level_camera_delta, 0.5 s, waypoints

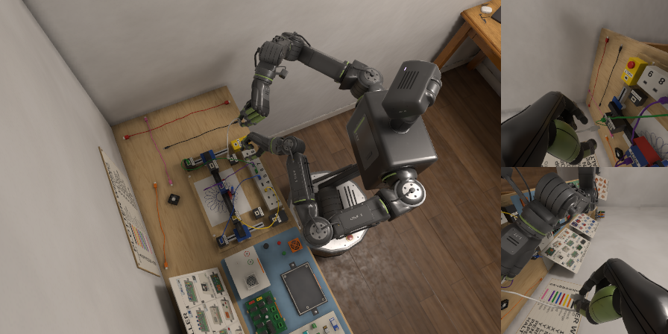R 5 972 563, -70 64 -32, 41 0 -91, 1, tips 16 35 125, 16 58 125, 7 44 65, -10 42 58, -22 41 52. L 18 1200 554, -65 70 -29, 41 0 -91, 16, tips 15 -25 124, 15 -69 126, 6 -44 74, -10 -40 66, -21 -39 59. Base. Camera 1424, 3 92 38, 100 -3 0

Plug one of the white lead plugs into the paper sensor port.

R500500500500500500499t500506498i501493498m500501500r500500499l500501500 L486505500500527501486t501493499i501507498m500500500r500500500l501499499 B500500500
